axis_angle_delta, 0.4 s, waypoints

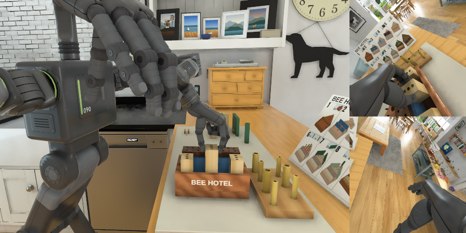R 457 -438 365, 0 0 -100, 97 -24 0, 96, tips 15 -12 123, 21 106 124, 4 106 125, -13 107 122, -28 104 102. L 478 -19 156, 1 4 -100, -98 -18 -2, 29, tips 16 -26 126, 22 -70 127, 3 -70 128, -10 -40 67, -21 -39 60. Base. Camera 595 -672 404, -32 92 -23, 95 32 -2

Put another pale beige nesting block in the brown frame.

right position: 0.0 0.0 0.0
left position: 0.0 0.0 -1.2; gripper: 1.5; thumb: 0.0 -3.1 -1.0; index: -0.1 1.4 -0.3; middle: 0.1 1.3 -0.4; ring: 0.0 0.0 0.0; little: -0.1 0.0 0.0
base: 0.0 0.0 0.0
